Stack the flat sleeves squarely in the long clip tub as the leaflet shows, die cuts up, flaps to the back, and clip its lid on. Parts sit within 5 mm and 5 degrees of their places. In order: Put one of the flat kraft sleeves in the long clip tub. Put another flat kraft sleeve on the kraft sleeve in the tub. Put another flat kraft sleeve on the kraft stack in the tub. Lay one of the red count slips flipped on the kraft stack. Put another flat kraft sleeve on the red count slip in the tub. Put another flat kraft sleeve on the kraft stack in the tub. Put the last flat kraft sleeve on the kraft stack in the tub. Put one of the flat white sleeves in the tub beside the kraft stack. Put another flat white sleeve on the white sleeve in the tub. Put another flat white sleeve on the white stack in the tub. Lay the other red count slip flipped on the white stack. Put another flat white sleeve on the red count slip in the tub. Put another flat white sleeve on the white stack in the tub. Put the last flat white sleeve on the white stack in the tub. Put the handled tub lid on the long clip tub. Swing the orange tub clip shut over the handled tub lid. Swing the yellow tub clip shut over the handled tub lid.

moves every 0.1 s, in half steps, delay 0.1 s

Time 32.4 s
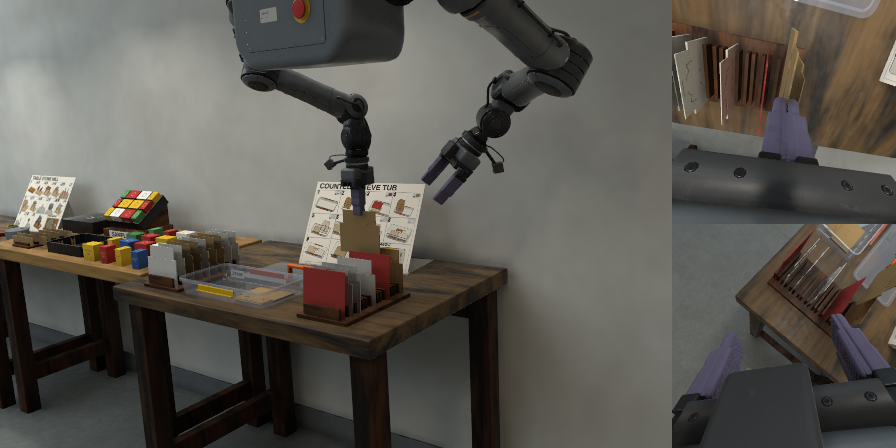C511 R553564678434574513484468593094e606496598 L505586753499600499561502579000e448483726

L349504502528500477500
L359518499532502476500
L364534497531502474500
L367550498529500474500
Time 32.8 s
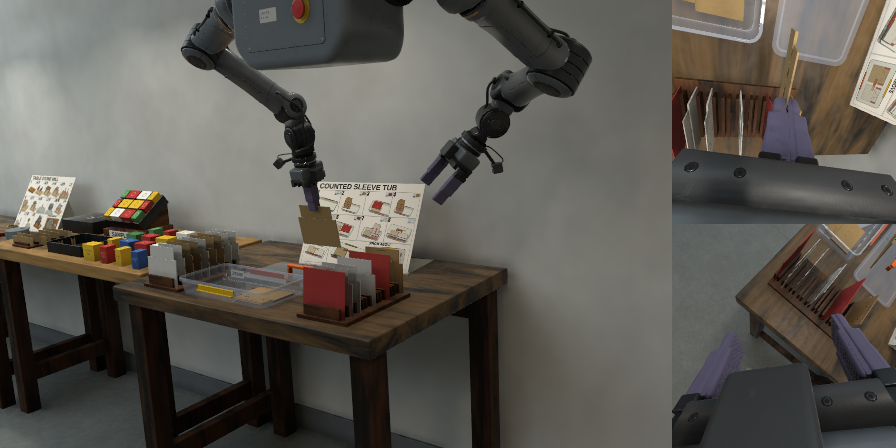C511 R553564678434574513484468593094e606496598 L474585756514597519559476577000e414467718

L370560499530500476500
L376570493532502477500
L381578484534502477500
L406570475530502478500
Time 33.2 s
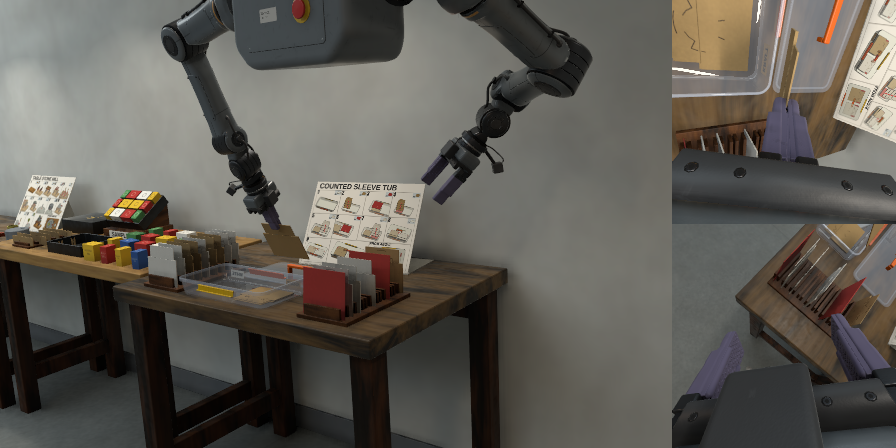C511 R553564678434574513484468593094e606496598 L446598755531587539553450569000e406465712

L443552472522502484500
L473530480514500491500
L490514491507500495500
hold
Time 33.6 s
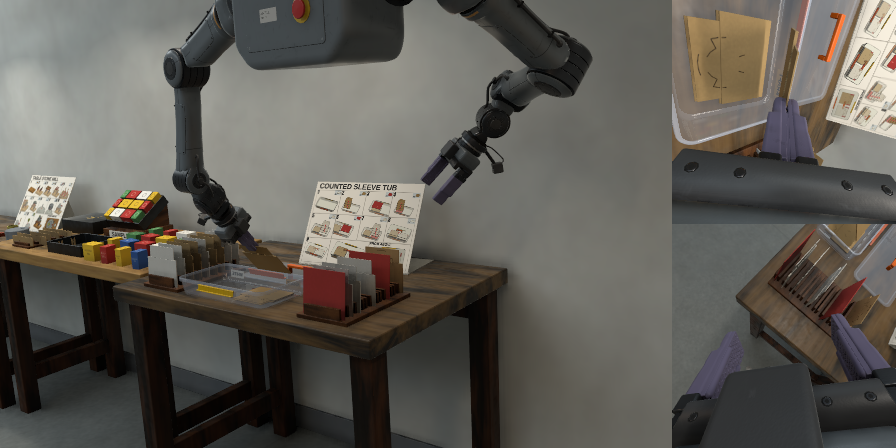C511 R553564678434574513484468593094e606496598 L432609750541575552546434559000e407483706

hold
hold
L500524500e514524497
L498548501501500502500
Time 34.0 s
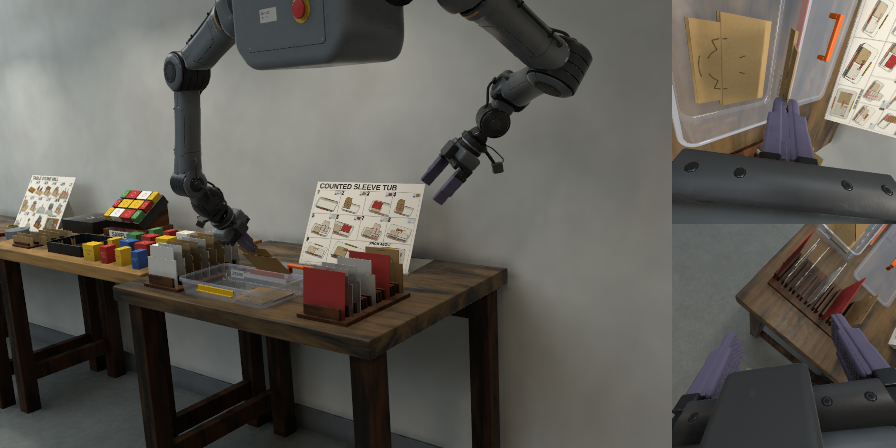C511 R553564678434574513484468593094e606496598 L432610750542574553546433558000e407484706

L502556499
L497552499
L498538501
L500524500498498501526
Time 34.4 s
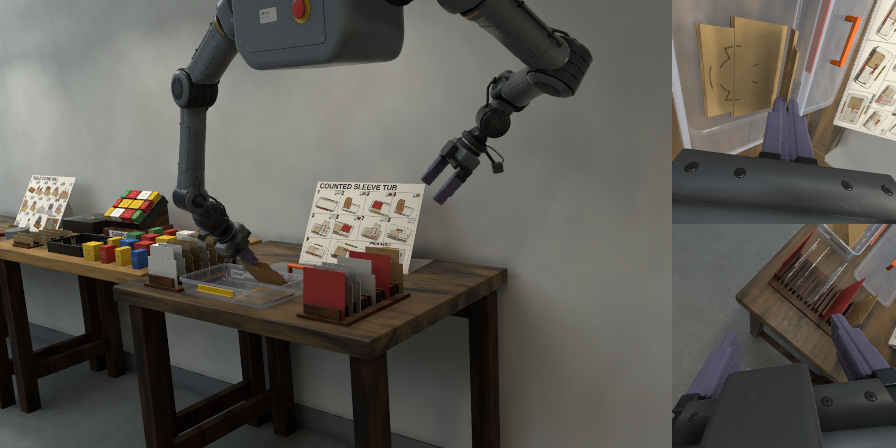C511 R553564678434574513484468593094e606496598 L432621750542574553546433558000e412496701

L500512500
hold
hold
L500500500
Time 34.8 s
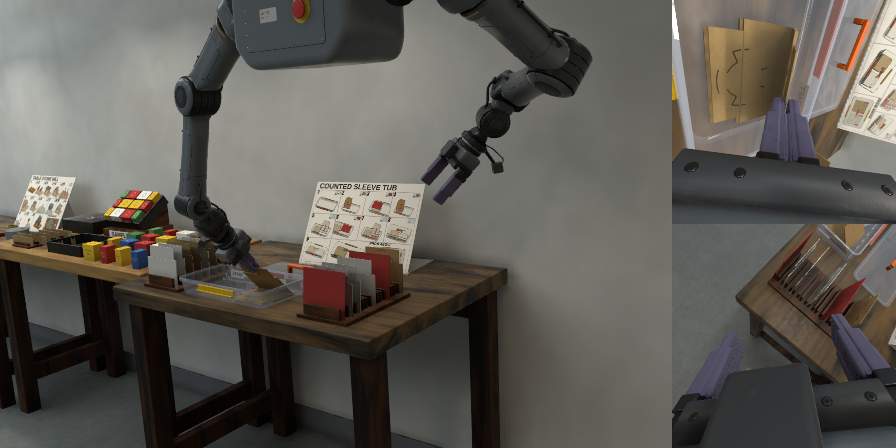C511 R553564678434574513484468593094e606496598 L432624750541574553546433559010e414499700

hold
hold
hold
L490516489
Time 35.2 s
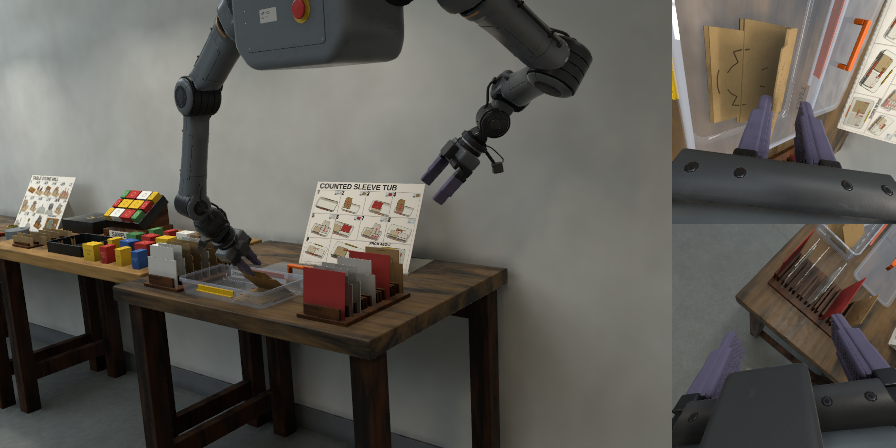C511 R553564678434574513484468593094e606496598 L432624750541575553546433559026e414499700

L481534477
L483544470493500505500
L486542480487500511500
L489538493481500518500
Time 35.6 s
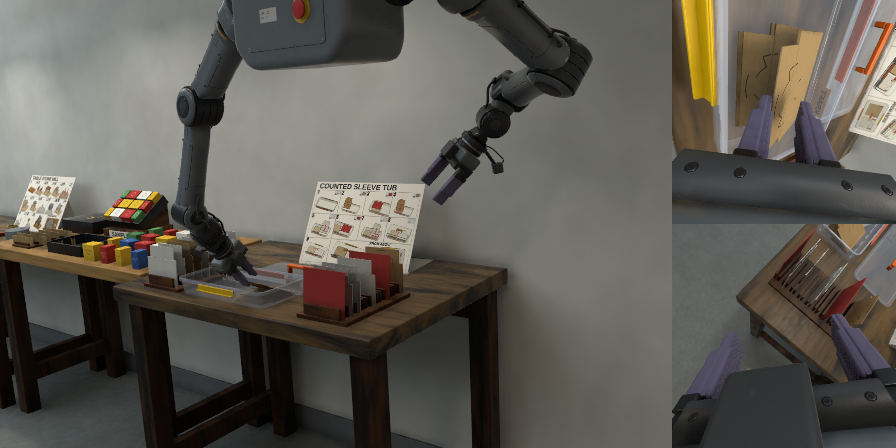C511 R553564678434574513484469593094e606496598 L428631746539577550548437561026e416505695

L494536496472500523500
L497532497467500527500
L497522497468500524500
L495496491480500516500
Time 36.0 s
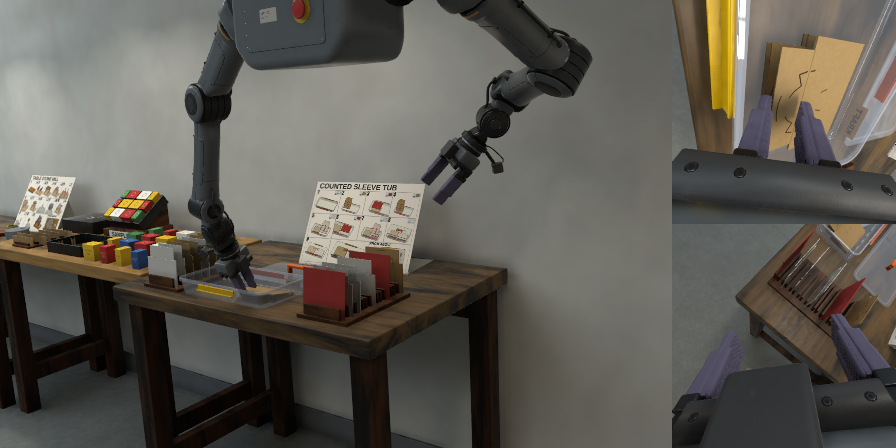C511 R553564678434574513484468593094e606496598 L427639745525591532557459571026e420504700

L494468489492502507496
L505456496496512508500
L530456502499528513500
L563460504501552519506e511448543
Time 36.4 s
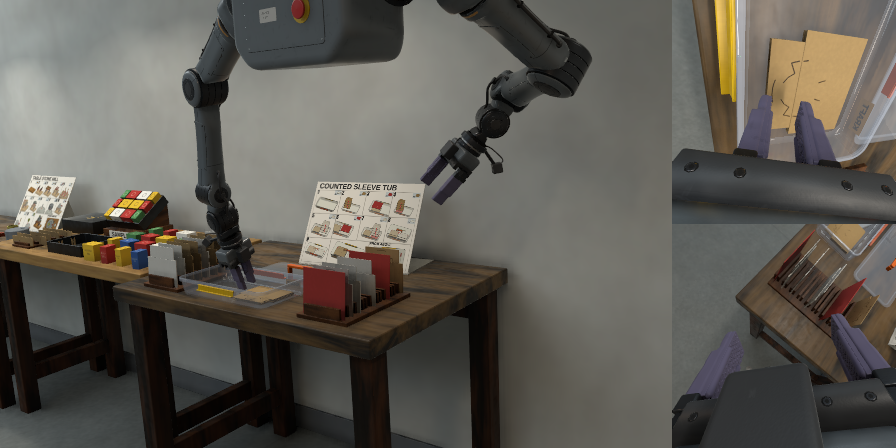C511 R552564678434574513484468593094e606496598 L428632743519595525565469570023e418494707

L585464505503574525500
L599464508505588524500
L605464508503592525500
L605464508503592525500
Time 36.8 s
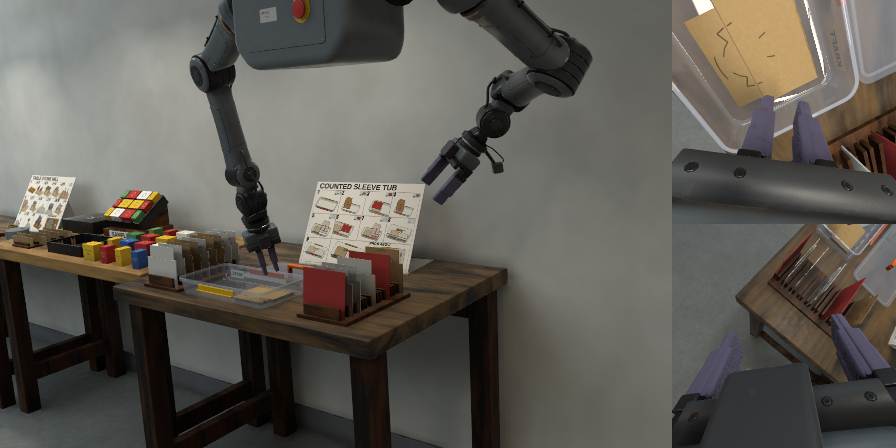C511 R553564678434574513484468593094e606496598 L447624745514597518596482521022e421484716

L608464509502594523500
L603464509501594519500
L603462509498594518500e565486532
L605462508498596518500e576486532
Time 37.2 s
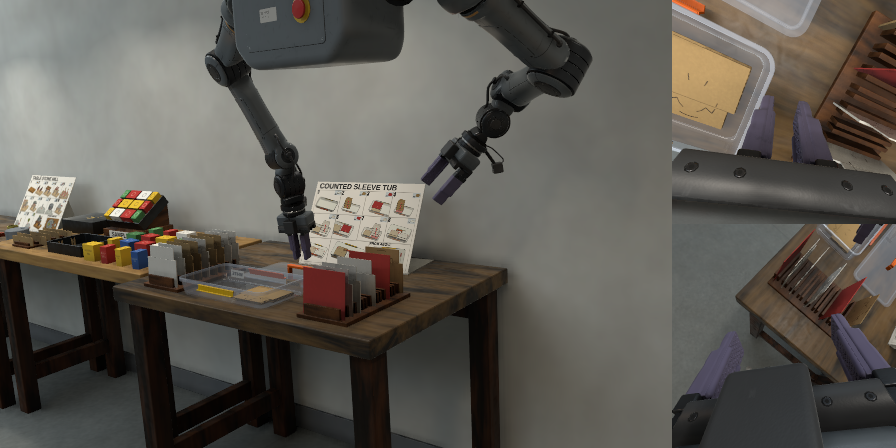C511 R553564678434574513484468593094e606496598 L470616746509599511588498452022e430480722

L608464509497596516500e581486528
L603472507494594513500e589492523
L603478509493594511500
L605486508493596511500
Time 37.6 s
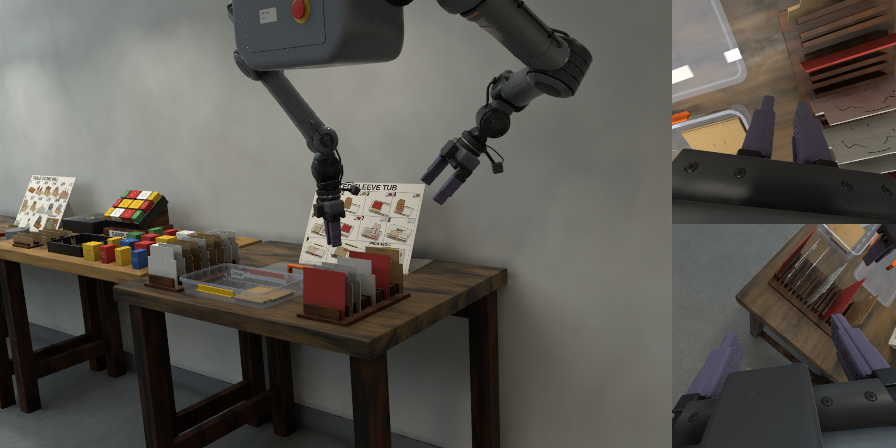C511 R553564678434574513484468593094e606496598 L493609748503600504533503405022e448477728

L603494507493594509500
L601498508490592508500e613516484
L593500508491586505500e605524474
L570500504492564503500e578522474
